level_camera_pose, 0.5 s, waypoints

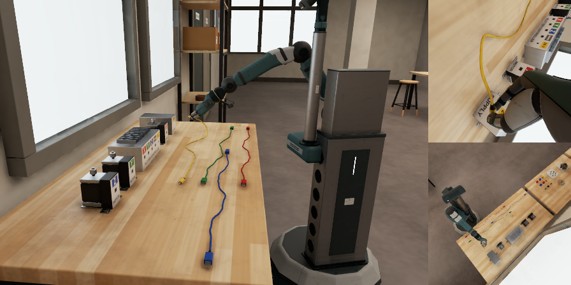R -99 355 1598, -60 55 58, -51 30 -81, 2, tips 16 35 124, 16 58 125, 7 45 64. Base. Camera 439, 0 29 96, 100 -1 0
R475589649440555558449530419002t500500500i500500500m500500500 B500500500

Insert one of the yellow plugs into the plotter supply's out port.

R477592648434550557472554421000t501504499i501495499
